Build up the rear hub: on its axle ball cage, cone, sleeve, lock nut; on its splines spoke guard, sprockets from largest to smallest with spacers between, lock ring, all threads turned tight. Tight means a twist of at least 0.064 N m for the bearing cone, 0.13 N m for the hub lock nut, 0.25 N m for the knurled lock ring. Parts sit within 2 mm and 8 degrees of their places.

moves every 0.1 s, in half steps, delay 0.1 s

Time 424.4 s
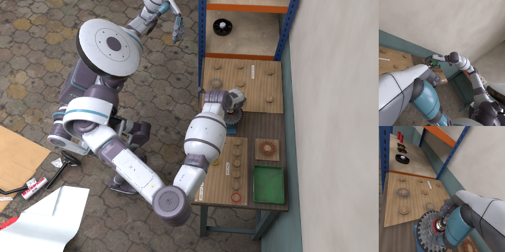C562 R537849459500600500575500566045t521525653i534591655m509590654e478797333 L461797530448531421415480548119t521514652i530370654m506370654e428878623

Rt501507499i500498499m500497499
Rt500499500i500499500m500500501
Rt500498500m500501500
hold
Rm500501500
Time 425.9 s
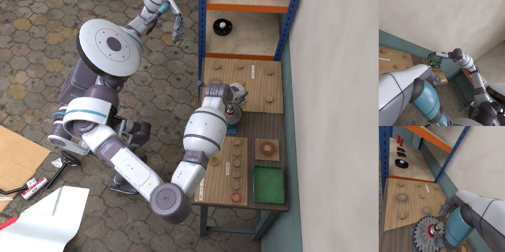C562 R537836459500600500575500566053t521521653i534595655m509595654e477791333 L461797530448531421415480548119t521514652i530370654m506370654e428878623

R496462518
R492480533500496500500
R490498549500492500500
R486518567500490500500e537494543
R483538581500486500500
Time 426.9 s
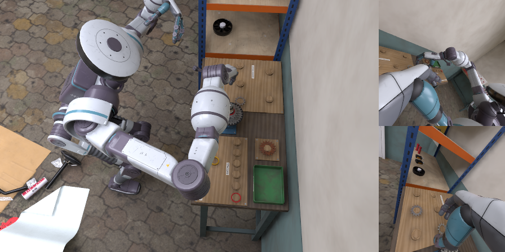C562 R531846490500600499561501579053t521521653i534595655m509595654e494791353 L461797530448532421415480548119t521514652i530370654m506370654e428878623

R481576578502480500500e541540561
R483568575502482500500e537540561
R486562565500486500500e532538554
R490548551500490498500
R492532535502494498500
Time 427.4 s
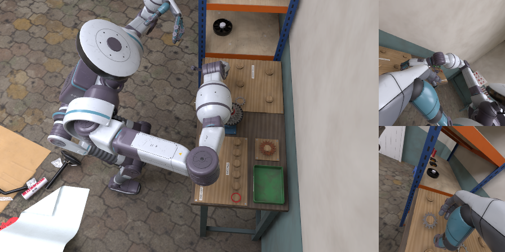C562 R526864509499600499548501588053t521521653i534595655m509595654e505800370 L461797530448532421415480548119t521514652i530370654m506370654e428878623

R494518519
hold
R500502500
hold
hold
hold
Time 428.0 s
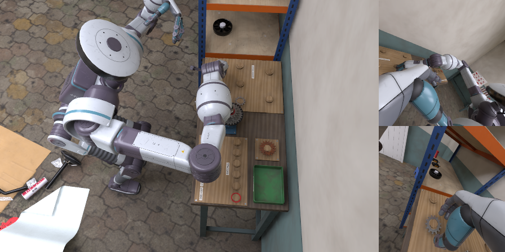C562 R525867513500600500546500589053t521521653i534595655m509595654e507804374 L461797530448531421415480548119t521514652i530370654m506370654e428878623

R497508510
R496518518
R495530522
R496532518
R497530510e505514511
R500522504e502508502
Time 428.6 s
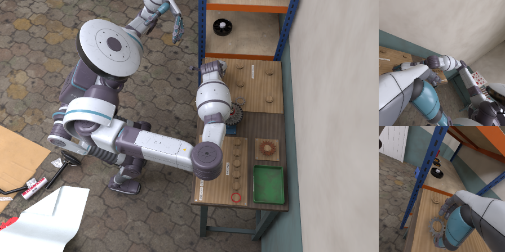C562 R524873517500600500546500589053t521521653i534595655m509595654e508807378 L461797530448531421415480548119t521514652i530370654m506370654e428878623

R500514500
hold
hold
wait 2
Rt500504500i500496500m500497500
Rt500507500i500493500m500493500
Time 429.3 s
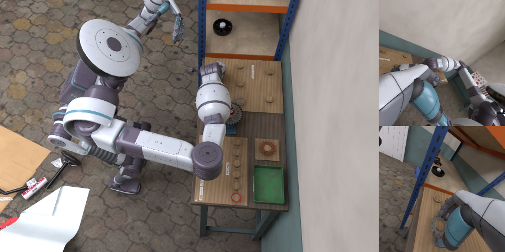C562 R524876517500600500546500589053t521521653i534595655m509595654e509809378 L461797530448531421415480548119t521514652i530370654m506370654e428878623

Rt500511500i500490500m500490500
Rt500501500i500499500m500501500
Rt501506499i499497499m500497499
Rt501507499i499497499m500496499
Ri500495499m500494499
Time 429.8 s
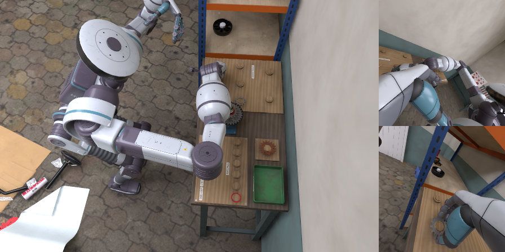C562 R524875517500600500546500589038t521530653i533588654m509589654e509808378 L461797530448531421415480548119t521514652i530370654m506370654e428878623

Rt501507499
Rt501508499i500497500
Rm500494498
Rt501510498i499496499m499493498
hold
Rt501511498i499495499
Rt501512497m500492497
Rt501513497i500494499
Rt501514497m500491497
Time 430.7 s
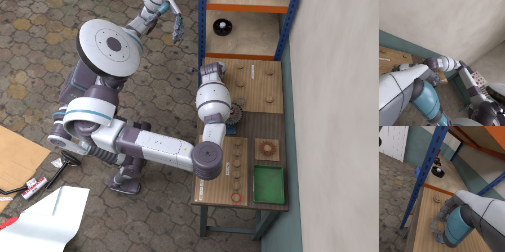C562 R524875517500600500546500589037t521530653i533586654m509589655e509808378 L461797530448531421415480548119t521514652i530370654m506370654e428878623

Rt501515497i499493499
hold
R500504500
R500502500
R500500500
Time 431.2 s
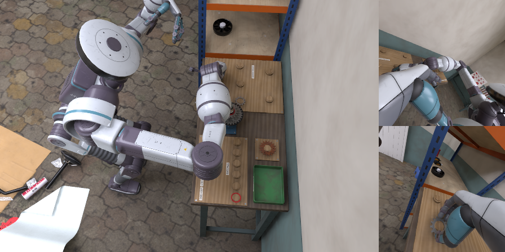C562 R524875517500600500546500589036t521530653i533585654m509589655e509808378 L461797530448531421415480548119t521514652i530370654m506370654e428878623

hold
R500498500
R500494500
R500490500
R500482498
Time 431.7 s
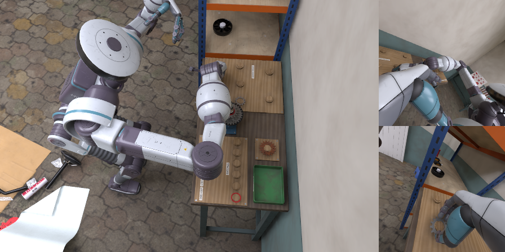C562 R524874517500600500546500589036t521530653i533585654m509589655e509808378 L461797530448531421415480548119t521514652i530370654m506370654e428878623

R500466498
R501454492500502500500
R505448478500506500500e490460485
R508450465500516500500
R510452453500526500500
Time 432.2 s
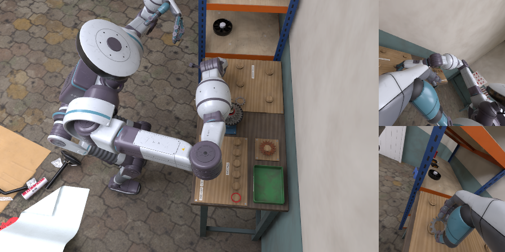C562 R525864514500600500549500587036t521530653i533585654m509589655e507802376 L461797530448531421415480548119t521514652i530370654m506370654e428878623

R510454445500534502500
R512454445500536500500
R512456445498536500500
R512456445498536500500e475456469
R512454445498536500500
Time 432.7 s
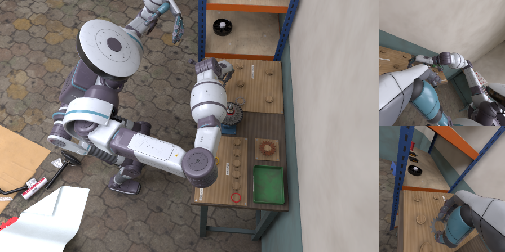C562 R528852499500600500574500568036t521530653i533585654m509589655e502794366 L461797530448531421415480548119t521514652i530370654m506370654e428878623

R512454445498536500500
R512456445500536502500
R514454445500536500500
R512456445498536500500e476460481
R512456445498536500500e474454483
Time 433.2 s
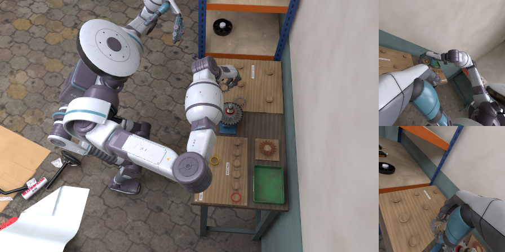C562 R532840485500600501592500539036t521530653i533585654m509589655e495785358 L461797530448531421415480548119t521514652i530370654m506370654e428878623

R513458443498536502500
R513462439498536502500
R515470437498536500500
R516480435498534500500
R515490441498526500500e478488479
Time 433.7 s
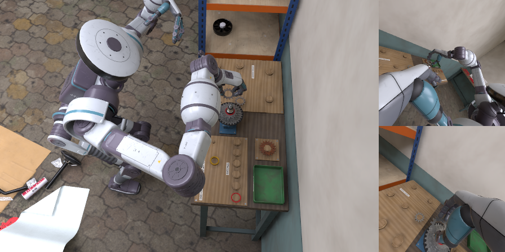C562 R535830469500600501600500507036t521530653i533585654m509589655e488777352 L461797530448531421415480548119t521514652i530370654m506370654e428878623

R511500455498516502500e482494480
R507518471498508502500e490504483
R504538482
R503544492
R500538496
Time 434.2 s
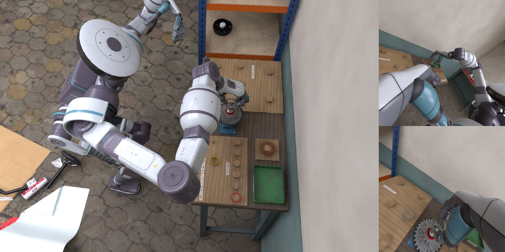C562 R537835459499600500600501496036t521530653i533585654m509589655e485777347 L461797530448531421415480548119t521514652i530370654m506370654e428878623

R500524500
hold
hold
hold
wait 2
R500512498
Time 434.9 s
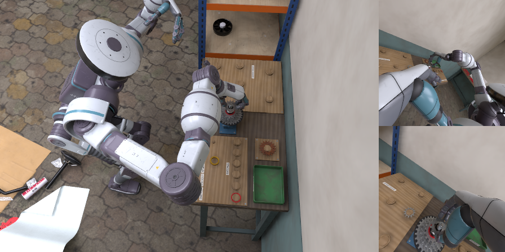C562 R537839459499600500600501497036t521530653i533585654m509589655e486780346 L461797530448531421415480548119t521514652i530370654m506370654e428878623

R500522496500502498500
R500526496
R502522498500502500500
R502518498e502502502
R500514500
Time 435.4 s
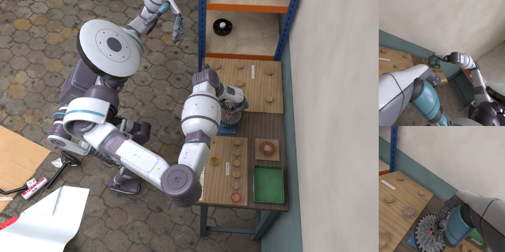C562 R537844459500600500600500495036t521530653i533585654m509589655e486783346 L461797530448531421415480548119t521514652i530370654m506370654e428878623

hold
hold
hold
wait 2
R500506500
R502512500
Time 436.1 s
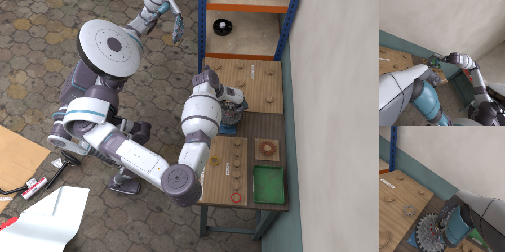C562 R537845459500600500600500495036t521530653i533585654m509588655e486783346 L461797530448531421415480548119t521514652i530370654m506370654e428878623

R502510498
R502504498
R502502500500498500500
R502502502500494500500
R500502502500498500500
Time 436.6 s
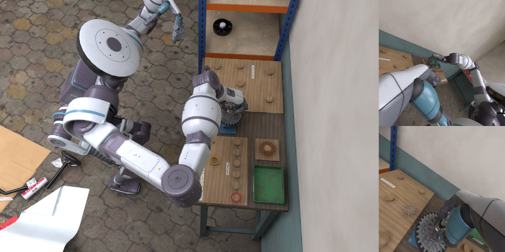C562 R538847459500600500600500496036t521530653i533585654m509588655e487784346 L461797530448531421415480548119t521514652i530370654m506370654e428878623

R498502500500506500500
R498502500500510500500
R498502500500508500500
R498504498498502500500
R500502498498494500500
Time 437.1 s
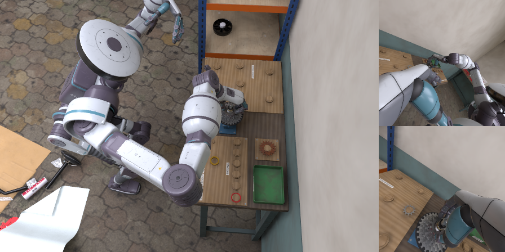C562 R537847459499600501600501492036t521530653i533585654m509588655e487784347 L461797530448531421415480548119t521514652i530370654m506370654e428878623

R502500498500490500500
R502500496500492500500
R502500498500498500500
R502500500500504500500
R502502502500506500500
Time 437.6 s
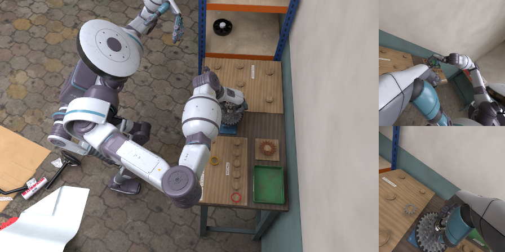C562 R538847458499600500600501497036t522530653i533585654m509588654e487785345 L461797530448531421415480548119t521514652i530370654m506370654e428878623

R500502500
R500502500
hold
hold
hold
R500504500
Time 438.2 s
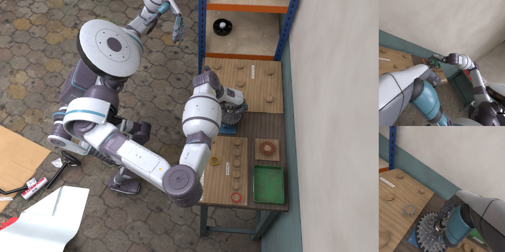C562 R538848459499600500600501494036t521530653i533585654m509588654e487785346 L461797530448531421415480548119t521514652i530370654m506370654e428878623

R500508500e498496498
hold
hold
hold
hold
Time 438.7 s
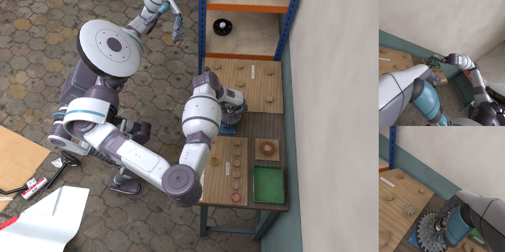C562 R538848459500600500600500494036t521530653i533585654m509588654e487785346 L461797530448531421415480548119t521514652i530370654m506370654e428878623

Rt501508498i500500499m500498499
Rt501494500i500510500m500508500
Rt500484500i500517500m500514500
Rt500482500i500518501m500515500
Rt500485500i500510500
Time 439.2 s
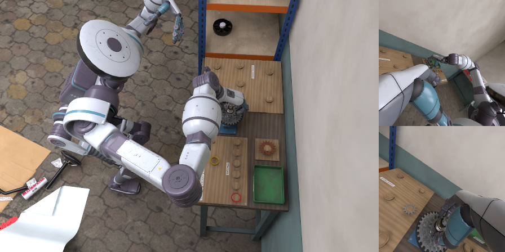C562 R538849459499600500600501494055t521521653i533597654m509597655e487785346 L461797530448531421415480548119t521514652i530370654m506370654e428878623

Rt500494500m500503500
Rt500499500
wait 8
R500498500
R500496500
R500494500
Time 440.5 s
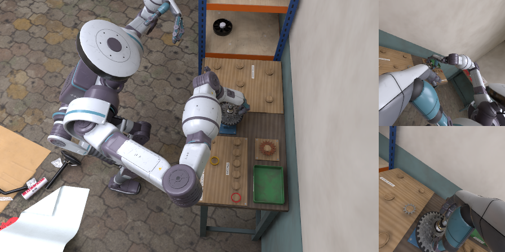C562 R538848459499600500600501494070t521513653i533603654m509603654e487785346 L461797530448531421415480548119t521514652i530370654m506370654e428878623

R500484500
R500472500
R500456500
R500448500
R500448500e490470501
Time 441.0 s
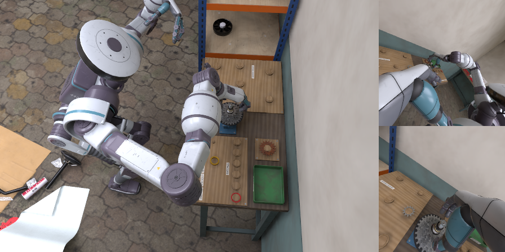C562 R538841459500600500600500494070t521513653i533603654m509603654e486782346 L461797530448531421415480548119t521514652i530370654m506370654e428878623

R500458500
R500476500
R500494500
hold
hold
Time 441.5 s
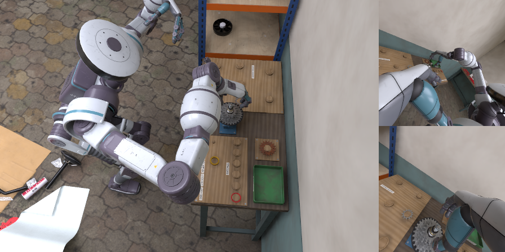C562 R537834459499600500600501494070t521513653i533603654m509603654e485778346 L461797530448531421415480548119t521514652i530370654m506370654e428878623

R500486498t500502500i500498500m500498500
R499474494t500506500i500494500m500495500
R500474482t500509500i500491500m500492500
R500486468t500505500i500495500m500495500
R500498450500498500500t500504500i500495500m500495500e465506456
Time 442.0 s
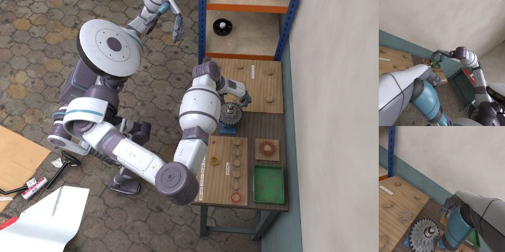C562 R538830456500600500600500494057t521519653i533596654m509597655e483776345 L461797530448531421415480548119t521514652i530370654m506370654e428878623

R500508432500496500500t500503500i500496500m500496500e454518442
R500520413500496500500t500503500e444532431
R501532403500496500500t500499500i500501500m500499500e433540422
R502540400500496500500t500505500i500498500m500497500e428548423
R499544401500496500500t500501500i500499500m500499500e426548429
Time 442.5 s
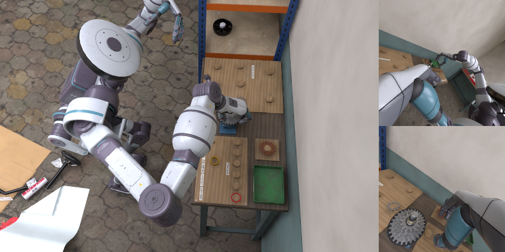C562 R538834435500600500600500498051t521522653i533593654m509592654e470783329 L461797530448531421415480548119t521514652i530370654m506370654e428878623

R499546403500496500500t500502500i500499500m500499500e423546435
R501546403500496500500m500501500e422544441
R501546402500494500500e420544446
R499546401e417542450
R499546401500496500500e419542456
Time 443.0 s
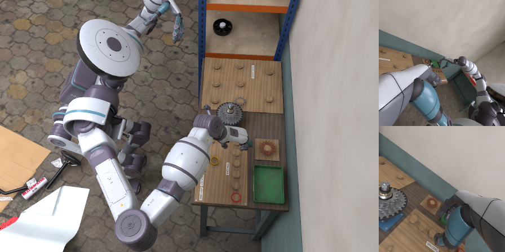C562 R538847409500600500600500502047t521524653i533592654m509592654e449795312 L461797530448531421415480548119t521514652i530370654m506370654e428878623

R501546403500496500500e422538463
R501546403500496500500e421534467
R501546402500496500500e425532473
R499546401500496500500e428528477
R501544403500496498500
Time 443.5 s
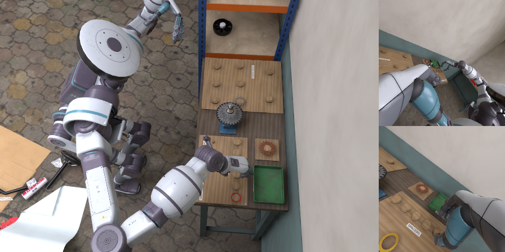C562 R538859383499600500600501506047t521524653i533592654m509592654e429805303 L461797530448531421415480548119t521514652i530370654m506370654e428878623

R500540415500496498500
R500534428
R500524450500498500500
R502516468
R500508484
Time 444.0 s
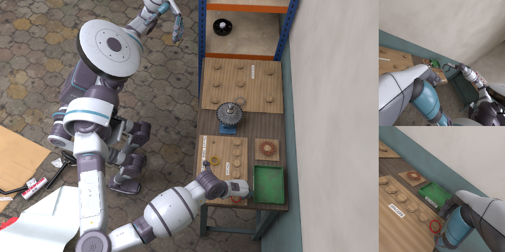C562 R538868364500600501600500510047t521524653i533592654m509592654e415810299 L461797530448531421415480548119t521514652i530370654m506370654e428878623

R501502494
hold
hold
hold
R507510509
R514522518
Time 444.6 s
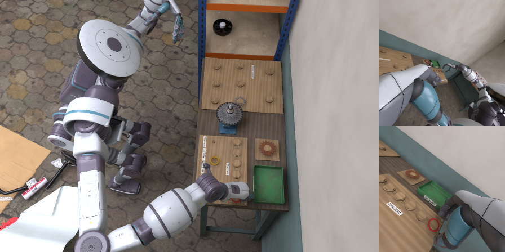C562 R538868363500600500600500509047t521524653i533592654m509592654e414811299 L461797530448531421415480548119t521514652i530370654m506370654e428878623

R514534516
R509540509
R504538504e512502503
R500530502
R500516500
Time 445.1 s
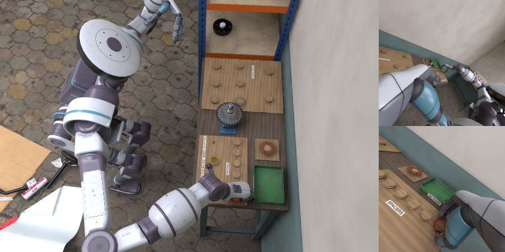C562 R541877366500600500600500509047t521524653i533592654m509592654e418812300 L461797530448532421415480548119t521514652i530370654m506370654e428878623

hold
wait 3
Rt500503500i500497500m500497500
Rt500505500i500496500m500495500
Ri500496500
Rt500505500i500496500m500495500
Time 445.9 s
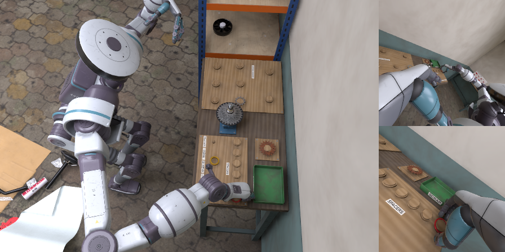C562 R541878366500600500600500509045t521524653i533590654m509589654e418812300 L461797530448531421415480548119t521514652i530370654m506370654e428878623

Rt500505500i500496500m500495500
Rt500505500i500496500m500495500
Rt500501500i500499500m501500500
Rt500505499m500499499
R500504500
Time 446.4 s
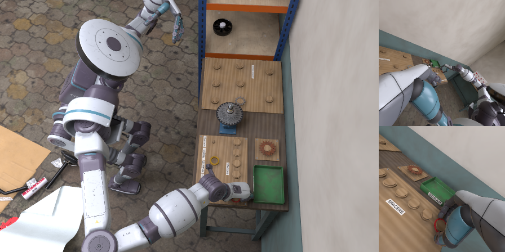C562 R541878366500600500600500509038t521526654i533585655m509584655e418812300 L461797530448531421415480548119t521514652i530370654m506370654e428878623

R500502500t500506499i500499500m500497499
R500498498i500498500
R500496498
R500492500
R500490502
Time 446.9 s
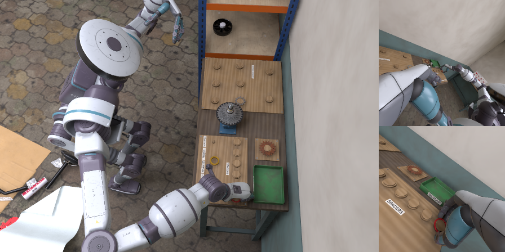C562 R541878366500600500600500509038t521527653i534586655m509584654e418812300 L461797530448531421415480548119t521514652i530370654m506370654e428878623

R500480502
R500464502
R501454510
R499454524500498500500
R499458546500494500500
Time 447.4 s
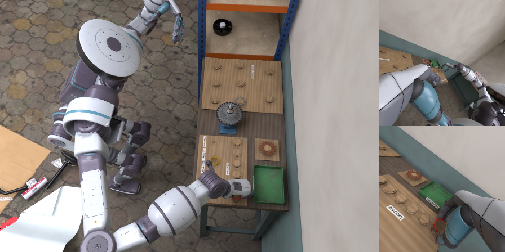C562 R541870368500600501600500510038t521527653i534586655m509584654e418811300 L461797530448531421415480548119t521514652i530370654m506370654e428878623

R498458568498488502500e537478508
R496458586500482502500e549474514
R497454596500480500500e554474516
R497452598500480500500e558476519
R496450600500478500500e558474521
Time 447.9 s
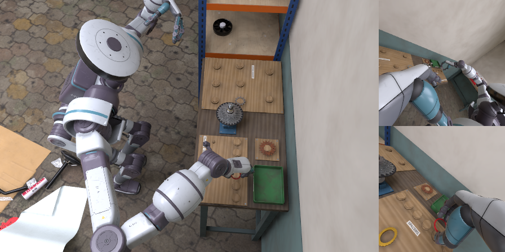C562 R540858388500600500597500523037t521527653i534586655m509584654e428806303 L461797530448531421415480548119t521514652i530370654m506370654e428878623

R497452598502478500500e559470525
R496452600502478500500
R494450600500478500500
R496452600500480500500
R497452598502480500500e564462540
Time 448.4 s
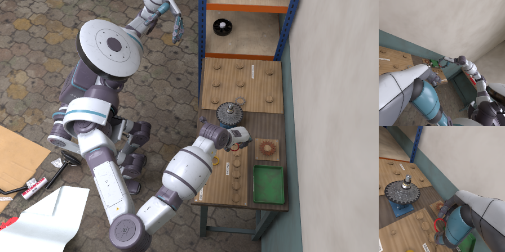C562 R539845415500600499591500542037t521527653i534586655m509584654e445798310 L461797530448532421415480548119t521514652i530370654m506370654e428878623

R497452598502478502500t501505500m500498500
R496450600500478500500
R496454602500478500500
R497464598502480500500e562468554
R495472594502482500500
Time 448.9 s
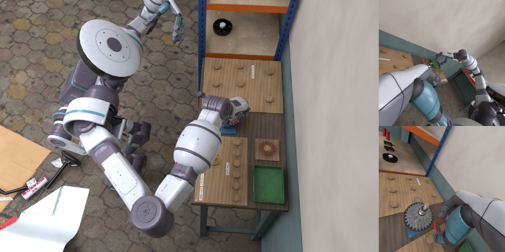C562 R538832441500600499581501559037t522527654i534586655m509585655e463789322 L461797530448532421415480548119t521514652i530370654m506370654e428878623

R497482580502486500500
R497496562502492500500
R499514540
R499532522e515506512
R499548510500498500500e508512503
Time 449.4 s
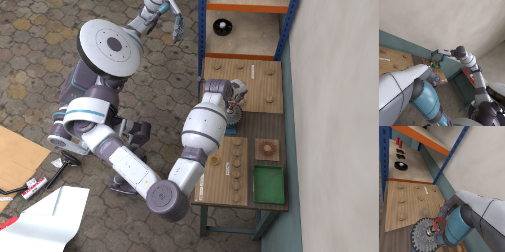C562 R537831458500600500576501565037t522527654i534586655m509585655e475785333 L461797530448531421415480548119t521514652i530370654m506370654e428878623

R500556504
R500554502
R500542500
R500526500
R500510500
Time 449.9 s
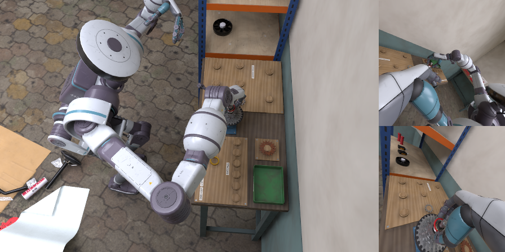C562 R537844459499600500575501566037t522527654i534586655m509585655e477790334 L461797530448531421415480548119t521514652i530370654m506370654e428878623

hold
hold
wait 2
R502508498
R502516496
R502518498
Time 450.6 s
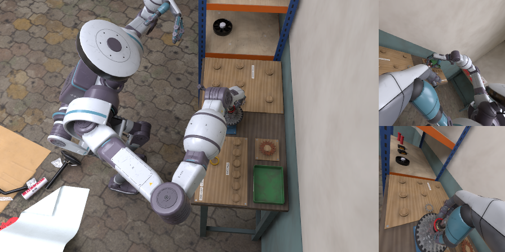C562 R537846459500600500575501566037t522527654i534586655m509585655e477791333 L461797530448531421415480548119t521514652i530370654m506370654e428878623

R502514500
hold
R500502500
hold
hold
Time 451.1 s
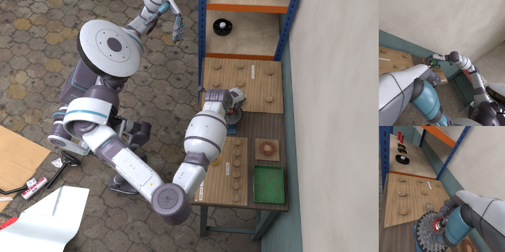C562 R538848459500600500575501566037t522527654i534586655m509585655e478793333 L461797530448531421415480548119t521514652i530370654m506370654e428878623

hold
Rt500502500i500499500m500499500
Rt499500500i500499500m500500501
Rt500499500i500501500m500501500
hold
Rt500499500i500502500m500502500
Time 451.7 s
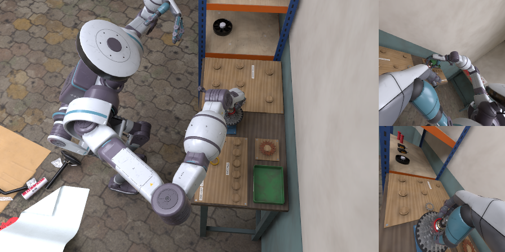C562 R538848459500600500575500566039t521526654i534586655m509585655e478793333 L461797530448531421415480548119t521514652i530370654m506370654e428878623

Rt500499500i500502500m500502500
Rt500496500i500504500m500505500
Rt500497500m500505500
Rt500498500m500505500
hold
